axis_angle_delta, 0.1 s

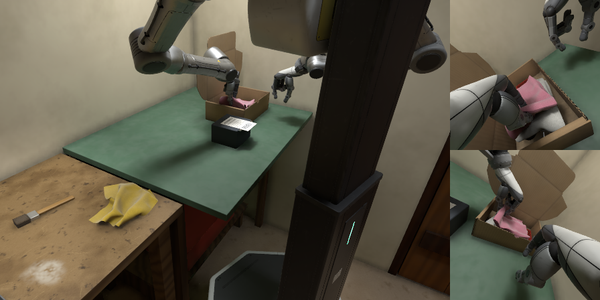R 349 -347 917, 6 1 -100, 100 0 6, 19, tips 14 26 134, 16 76 135, 7 47 80, -11 43 72. L 505 -215 884, 2 -5 -100, -34 94 -6, 0, tips 17 -40 134, 18 -56 134, 7 -49 68, -11 -46 60. Base. Camera -368 649 1350, 63 -60 -50, -68 -73 3

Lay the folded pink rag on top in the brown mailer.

right position: 0.0 0.0 0.0; gripper: 1.9; thumb: 0.0 0.0 0.0; index: 0.0 0.0 0.0; middle: 0.0 0.0 0.0; ring: 0.0 0.0 0.0
left position: -0.1 0.2 -0.1; rotation: 0.91 0.39 -0.12 0.3; thumb: 0.3 -2.9 -1.2; index: 0.5 2.5 -1.3; middle: 0.0 0.1 0.0; ring: 0.0 0.1 0.1
base: 0.0 0.0 0.0
